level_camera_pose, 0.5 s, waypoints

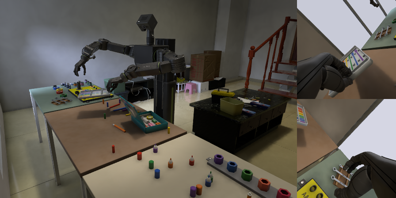R -529 300 1535, 0 100 0, -69 0 -73, 44, tips 13 11 104, 20 67 105, 5 68 105, -9 33 55, -18 33 50. L -253 359 1268, -36 93 -6, 92 37 17, 0, tips 13 -36 103, 21 -44 105, 6 -44 106, -9 -36 47, -18 -35 43. Base. Camera 517, 0 31 95, 100 0 0
R368575634500600500431500427044t500500500i500500500m500500500r500500500l500500500 L437590567464593494592537517000t500500500i500500500m500500500r500500500l500500500 B500500500

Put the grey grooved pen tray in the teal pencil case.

Rm500499500 L460585561468593517586537464000t506468479i494519490m497522484r500501500
